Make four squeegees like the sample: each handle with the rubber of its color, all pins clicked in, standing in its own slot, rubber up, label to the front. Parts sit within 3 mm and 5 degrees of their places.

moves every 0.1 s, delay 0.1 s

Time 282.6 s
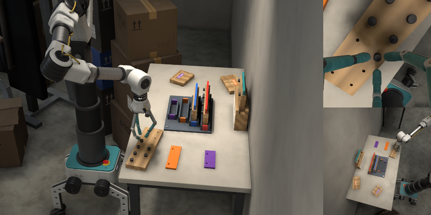C535 R474829667500600500401500512026t500480699i517510700m483509700e398717635

R498516501
R498515501
R499512501
hold
hold
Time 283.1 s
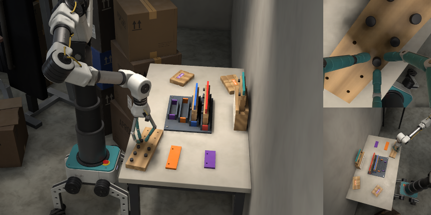C535 R474835667500600500401500512026t500480699i517510700m483509700e399719635

hold
hold
Rt500503500i497499500m503499500
Rt500505500i495498500m505497500
hold
Rt500505500i496497500m505497500
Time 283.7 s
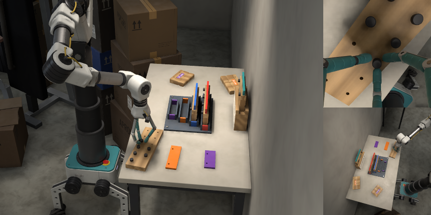C535 R474836667500600500401500512018t500484699i513508700m487508700e399720635

Rt500505500i496497500m505497500
Rt500505500i496497500m505497500
Rt500503499i496497498m504498498
Rt500507497i490494495m511494495
Rt500512495i483490492m517490492
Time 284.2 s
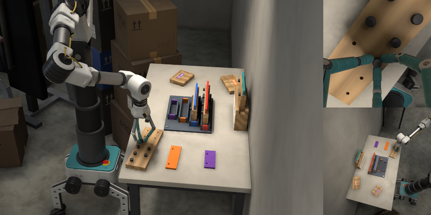C535 R474836667500600500401500512012t500487700i511506699m490506700e399720635

Rt500514494i483490492m518490492
Rt500513495
R499496501i484490493
R499493502m517489492
R500485503500500499500
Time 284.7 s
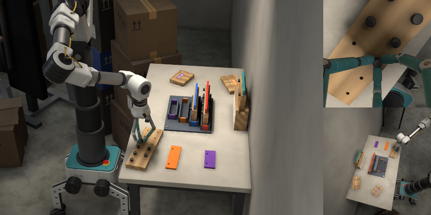C535 R474835667500600500401500512010t500489699i510506699m490506699e399720635

R501478506500500497500
R505471515499500491500
R509469527498500485500
R515472542497500477500
R521476554497500470500
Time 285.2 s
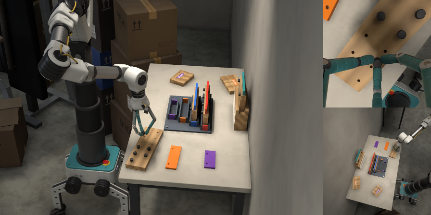C535 R477826672511599498401511512010t500488699i510506699m490506699e396716635

R524481563497499466500
R526484567497499464500e507523503
R529488568497499462500e517538508
R533493569497499460500e525554514
R536498569497499459500
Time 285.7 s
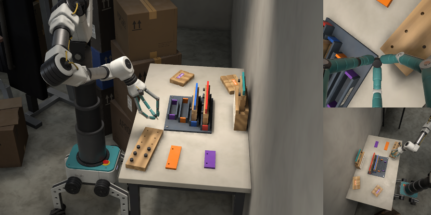C535 R493819698559580491420560509010t500488699i510506699m490506699e400728637

R539502568497499459500
R541505566497499460500
R542507564497499460500
R541508556497499464500
R540509546497499468500e529553549
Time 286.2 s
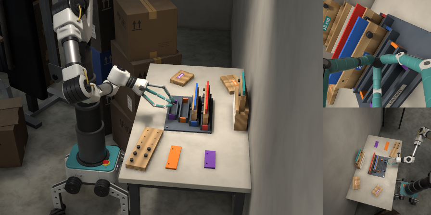C535 R513819723592537489463593505010t500488699i510506699m490506699e414761654

R536509532497499475500e526536540
R532509519498500481500e522523530
R524507509499500487500
R517505503
R509503501499499496500
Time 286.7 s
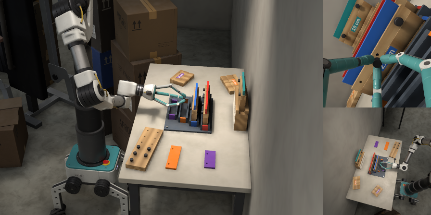C535 R525820731599512488488599502010t500488699i510506699m490506699e421771666

R504501500
hold
R500499501500500500500
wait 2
R501499500
R503499500
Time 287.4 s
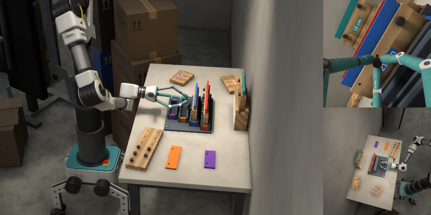C535 R527821730599510489490600501010t500488699i510506699m490506699e423772668

R505499500
R506499500
R507499500
R508499500
R510499500
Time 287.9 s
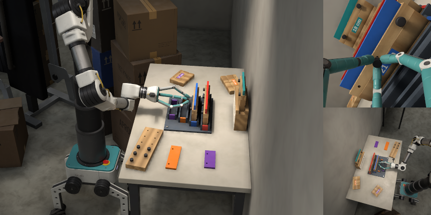C535 R529821730599510489490600501010t500488699i510506699m490506699e424772668

R511499500
hold
R504499501
Rt500511496m517488492
hold
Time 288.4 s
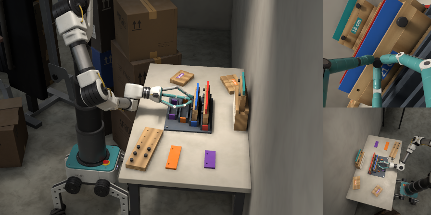C535 R533821730599510489490600501010t500489699i510506699m490506699e425772669

hold
Rt500506498i492495497m509494496
Rt500501500i500501500m500501500
Rt500499500i501501500m499501500
Rt500499500i501501500m499501500
Rt500498500i502500500m499500500
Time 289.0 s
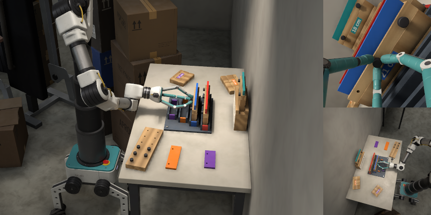C535 R533822730599510489490600501013t500487699i511508699m489507700e425772669

Rt500497500i502501500m498501500
Rt500495500i504502500m495502500
hold
Ri503501500
Rt500499501
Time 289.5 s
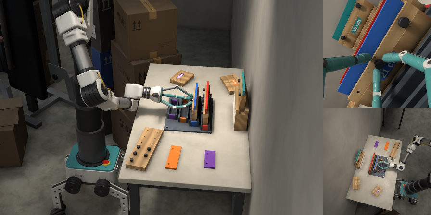C535 R533821730599510489490600501023t500482699i515510699m484509700e425772669

R496499501
R491499502
R485500502
R482500503
R485498507
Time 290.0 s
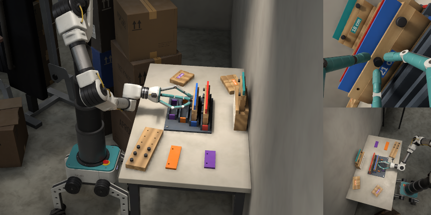C535 R530822730599510489490599501025t500481700i517510699m483509700e424772668

R492493514
R499492516
R505493512
R509496506
R513497501
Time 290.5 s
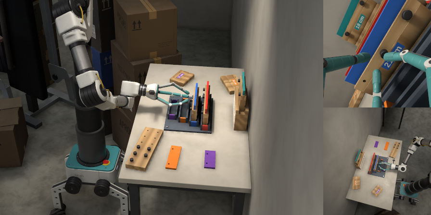C535 R529820734599510489490600501025t500481700i517510699m483509700e423773670

R516497500e510497501
R518497499e511496501
R517497499
R514498500
R514497500
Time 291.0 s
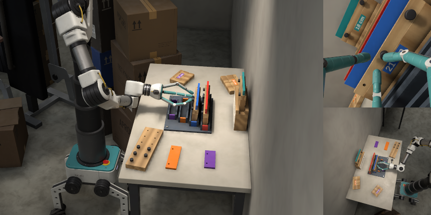C535 R533820733599510488490599501024t500481700i515509697m483509700e427773671

Ri502501504
R512497501i502502505
hold
R512497501i503503506
Ri504503506
hold
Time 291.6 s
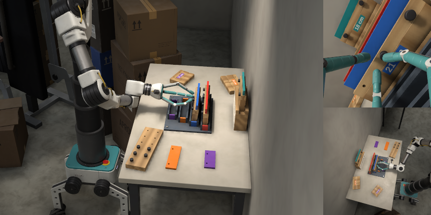C535 R534820733599511488489599501024t500481700i515508697m483509700e427773671

R511498501i504504506
R508498501i504504506
R502497501500499500500
R496496501500499502500i504505505
R486492499501499508500
R476489495502499514500
